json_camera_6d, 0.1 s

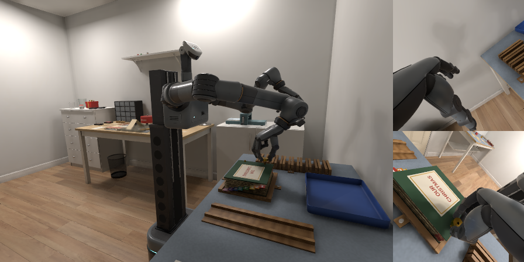R 277 106 811, 2 98 19, -99 -1 17, 17, tips 17 30 123, 25 63 124, 6 64 124, -14 43 56. L 507 -111 1096, 3 98 19, -89 -6 46, 96, tips 17 13 122, 29 -106 123, 6 -107 125, -18 -107 121. Base. Camera 348, -3 -98 -19
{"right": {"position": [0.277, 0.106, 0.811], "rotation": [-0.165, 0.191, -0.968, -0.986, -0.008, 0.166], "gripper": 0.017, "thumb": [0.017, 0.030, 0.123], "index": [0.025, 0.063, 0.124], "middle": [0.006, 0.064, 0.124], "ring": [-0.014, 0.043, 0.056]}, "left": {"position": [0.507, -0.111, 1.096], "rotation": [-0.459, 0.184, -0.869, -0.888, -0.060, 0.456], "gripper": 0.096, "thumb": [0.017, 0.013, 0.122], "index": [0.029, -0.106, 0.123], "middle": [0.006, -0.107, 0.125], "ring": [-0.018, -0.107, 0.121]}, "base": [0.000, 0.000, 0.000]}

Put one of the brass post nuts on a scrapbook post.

{"right": {"position": [0.277, 0.108, 0.809], "rotation": [-0.164, 0.190, -0.968, -0.986, -0.007, 0.166], "gripper": 0.002, "thumb": [0.018, 0.038, 0.121], "index": [0.025, 0.060, 0.123], "middle": [0.006, 0.059, 0.122], "ring": [-0.013, 0.043, 0.056]}, "left": {"position": [0.507, -0.111, 1.096], "rotation": [-0.459, 0.184, -0.869, -0.888, -0.060, 0.456], "gripper": 0.096, "thumb": [0.017, 0.013, 0.122], "index": [0.029, -0.106, 0.123], "middle": [0.006, -0.107, 0.125], "ring": [-0.018, -0.107, 0.121]}, "base": [0.000, 0.000, 0.000]}
